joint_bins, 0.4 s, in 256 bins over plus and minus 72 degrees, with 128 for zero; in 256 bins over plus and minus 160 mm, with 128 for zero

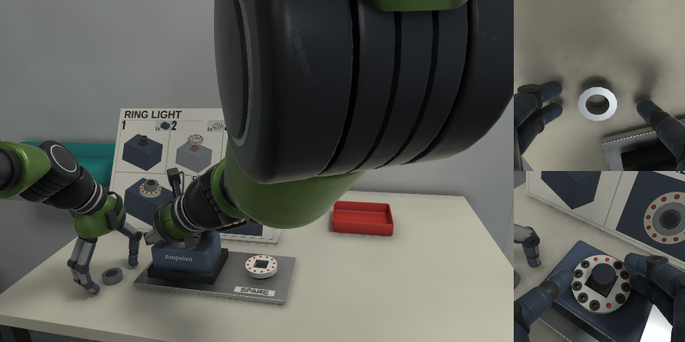R joints -28 6 59 68 -43 17, 531 98 88, 71 38 -60, 55 -83 12, 51, tips 0 -34 145, 12 32 146, -12 36 146. L joints 6 0 69 32 -36 131, 485 230 18, 0 0 -100, 92 -39 0, 72, tips 0 45 145, 12 -43 147, -12 -43 147. Torso joints 836. Base. Camera -17 -187 419, 91 23 -34, 23 -97 -5

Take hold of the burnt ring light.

128 125 138 122 125 137 60 128 131 127 128 125 127 128 123 127 128 127 132 126 126 130 146 128 128 128 128 128 128 128 128 128 128 128 128 128
